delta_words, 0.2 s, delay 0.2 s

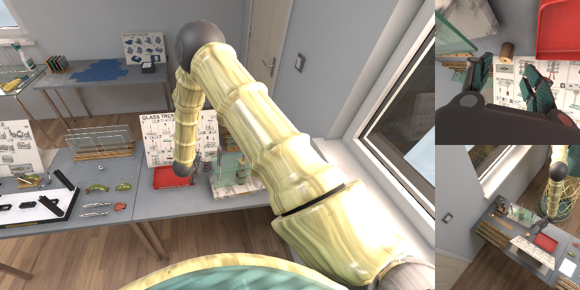R -81 795 660, 25 71 65, -93 -1 37, 66. Base. Head -23 45. Camera 894, 0 70 71, 100 0 0

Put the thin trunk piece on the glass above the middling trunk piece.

R right 7 down 17 away 6 cw 1 tipright 1 B500500500 E501500
